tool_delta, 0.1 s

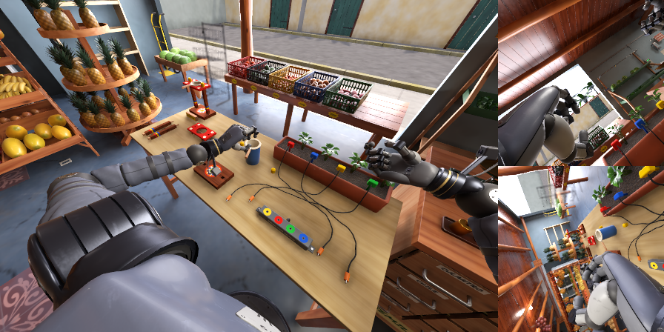R 312 256 324, -81 -50 29, -14 66 74, 18, tips 17 24 107, 17 69 108, 6 44 75, -10 40 66, -21 39 60. L 21 401 514, 74 51 44, -48 86 -19, 18, tips 17 -23 106, 17 -69 108, 6 -44 75, -10 -40 66, -21 -39 60. Base. Camera 1478, 0 73 69, 100 0 0

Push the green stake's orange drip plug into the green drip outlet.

R504511498512538515494t500501500i500499500m500500499r500500499l499500500 L524515518494517521495t500499500i500501500m500500499r500501500l500500499
